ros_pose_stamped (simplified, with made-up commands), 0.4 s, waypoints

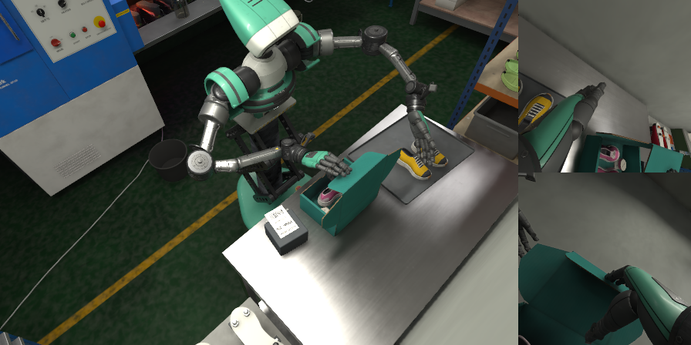R 540 -126 1101, 89 10 -45, 44 4 90, 96, tips 15 -12 123, 21 104 125, 4 107 125, -13 107 122, -28 104 102. L 636 109 1129, 3 -97 -25, -86 -16 49, 30, tips 57 -103 74, 27 -143 97, 4 -153 102, -18 -144 98, -40 -122 87. Base. Camera 941 -730 2065, -50 34 -79, 66 74 -10
right_pose: {position: {x: 0.5404, y: -0.1256, z: 1.1012}, orientation: {x: 0.571, y: 0.630, z: 0.396, w: 0.347}}
right_gripper: {position: 0.0960}
right_thumb: {thumb_x: 0.0151, thumb_y: -0.0123, thumb_z: 0.1230}
right_index: {index_x: 0.0210, index_y: 0.1038, index_z: 0.1248}
right_middle: {middle_x: 0.0040, middle_y: 0.1071, middle_z: 0.1249}
right_ring: {ring_x: -0.0126, ring_y: 0.1071, ring_z: 0.1215}
right_little: {little_x: -0.0281, little_y: 0.1042, little_z: 0.1023}
left_pose: {position: {x: 0.6357, y: 0.1094, z: 1.1289}, orientation: {x: 0.694, y: -0.382, z: 0.313, w: 0.524}}
left_gripper: {position: 0.0296}
left_thumb: {thumb_x: 0.0573, thumb_y: -0.1033, thumb_z: 0.0744}
left_index: {index_x: 0.0267, index_y: -0.1427, index_z: 0.0975}
left_middle: {middle_x: 0.0043, middle_y: -0.1531, middle_z: 0.1017}
left_ring: {ring_x: -0.0176, ring_y: -0.1440, ring_z: 0.0979}
left_little: {little_x: -0.0396, little_y: -0.1215, little_z: 0.0870}
base: {forward: 0.0000, left: 0.0000, turn_left: 0.000}

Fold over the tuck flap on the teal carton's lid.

right_pose: {position: {x: 0.5338, y: -0.1330, z: 1.1612}, orientation: {x: 0.601, y: 0.631, z: 0.398, w: 0.288}}
right_thumb: {thumb_x: 0.0149, thumb_y: -0.0120, thumb_z: 0.1231}
right_index: {index_x: 0.0219, index_y: 0.1077, index_z: 0.1226}
right_middle: {middle_x: 0.0040, middle_y: 0.1051, middle_z: 0.1259}
right_ring: {ring_x: -0.0126, ring_y: 0.1067, ring_z: 0.1216}
right_little: {little_x: -0.0282, little_y: 0.1043, little_z: 0.1022}
left_pose: {position: {x: 0.6365, y: 0.1097, z: 1.1282}, orientation: {x: 0.694, y: -0.382, z: 0.313, w: 0.524}}
left_gripper: {position: 0.0295}
left_thumb: {thumb_x: 0.0565, thumb_y: -0.1035, thumb_z: 0.0751}
left_index: {index_x: 0.0266, index_y: -0.1423, index_z: 0.0976}
left_middle: {middle_x: 0.0042, middle_y: -0.1533, middle_z: 0.1015}
left_ring: {ring_x: -0.0176, ring_y: -0.1444, ring_z: 0.0972}
left_little: {little_x: -0.0402, little_y: -0.1224, little_z: 0.0854}
base: {forward: 0.0000, left: 0.0002, turn_left: 0.000}
